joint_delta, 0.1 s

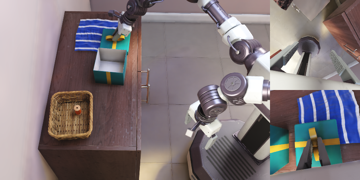R joints 27 103 -29 86 -61 1 -68, 413 -706 839, 43 -24 -87, -49 -87 0, 17. L joints 153 -7 -134 95 -27 58 -159, 444 -44 985, 0 0 -100, 0 -100 0, 104. Torso joints 529. Camera 883 216 1975, -30 -45 -84, -84 54 1

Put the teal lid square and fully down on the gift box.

R474506565487460509493494
